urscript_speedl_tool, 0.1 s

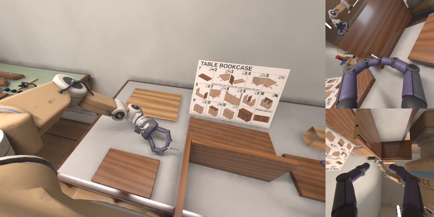R 393 317 101, -75 53 40, -47 0 -88, 46, tips 0 -32 145, 0 31 146. L 21 484 265, 71 19 -68, -57 72 -40, 1, tips 0 11 131, 0 -7 129. Base. Head 28 44. Camera 552, 0 70 72, 100 0 0

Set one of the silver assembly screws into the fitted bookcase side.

speedl(in_tool([0.000, 0.000, 0.000, 0.00, 0.00, 0.00]), a=5) # right
rq_move(162) # right
set_thumb([0.000, 0.000, 0.000]) # right
set_index([0.000, 0.000, 0.000]) # right
speedl(in_tool([-0.003, -0.014, 0.012, 0.02, -0.11, 0.04]), a=5) # left
rq_move(254) # left
set_thumb([0.000, 0.000, 0.000]) # left
set_index([0.000, 0.000, 0.000]) # left
set_base([0.000, 0.000, 0.00])
set_head([0.00, 0.00])
